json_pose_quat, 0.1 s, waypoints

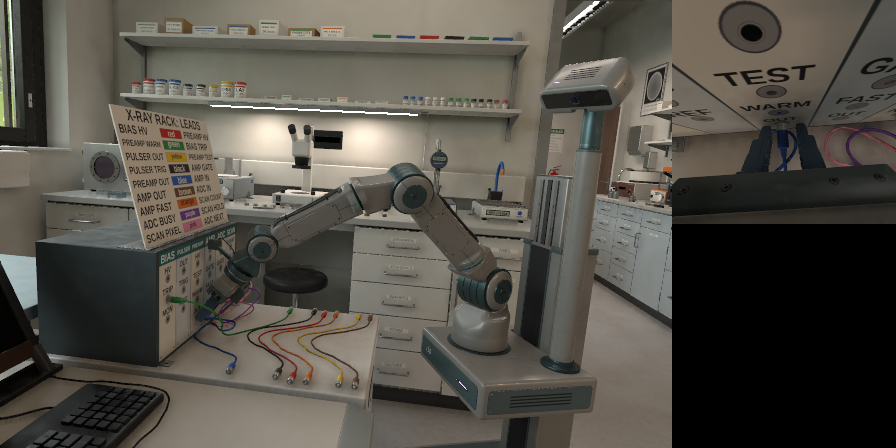R 776 -1 53, 57 -21 -80, -35 -94 0, 27. Base. Camera 709 1080 439, -21 -97 -15, -98 20 6
{"arm": {"position": [0.776, -0.001, 0.053], "rotation": [0.054, 0.933, -0.167, 0.313], "gripper": 0.027}, "base": [0.000, 0.000, 0.000]}

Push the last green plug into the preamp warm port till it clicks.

{"arm": {"position": [0.747, 0.003, 0.078], "rotation": [0.054, 0.932, -0.170, 0.316]}, "base": [0.000, 0.000, 0.001]}
